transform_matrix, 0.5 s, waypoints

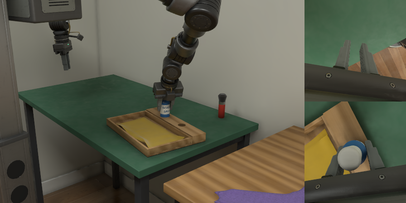R 483 -231 70, 25 36 -90, 81 -58 0, 38. L 403 296 177, 5 -7 -100, -82 -57 0, 20. Base. Camera -605 -1078 553, 73 61 -32, 64 -77 -1
right matrix: 0.525 0.812 0.254 0.483 0.729 -0.583 0.358 -0.231 0.439 -0.002 -0.899 0.070; gripper: 0.038
left matrix: 0.568 -0.821 0.052 0.403 -0.818 -0.571 -0.072 0.296 0.089 -0.002 -0.996 0.177; gripper: 0.020
base: 0.000 0.000 0.000

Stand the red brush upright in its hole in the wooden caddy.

right matrix: 0.525 0.812 0.253 0.483 0.730 -0.583 0.356 -0.231 0.437 -0.002 -0.899 0.071; gripper: 0.063
left matrix: 0.568 -0.821 0.052 0.403 -0.818 -0.571 -0.073 0.296 0.089 -0.001 -0.996 0.177
